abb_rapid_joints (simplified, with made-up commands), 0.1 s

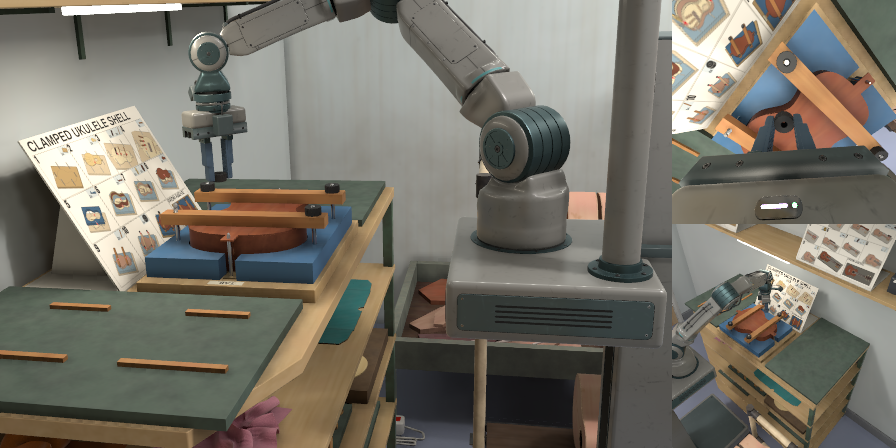R joints 43 46 57 87 -40 69 -116, 616 -77 1042, 0 0 -100, -68 -73 0, 26. Torso joints 564. Base. Camera 104 1244 1346, 20 -94 -28, -98 -20 -4
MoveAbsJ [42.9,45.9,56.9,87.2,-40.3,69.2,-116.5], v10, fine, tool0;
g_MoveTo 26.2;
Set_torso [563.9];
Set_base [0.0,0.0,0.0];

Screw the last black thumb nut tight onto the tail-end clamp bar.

MoveAbsJ [37.2,49.3,59.4,82.5,-43.1,72.4,-124.7], v400, fine, tool0;
g_MoveTo 0.2;
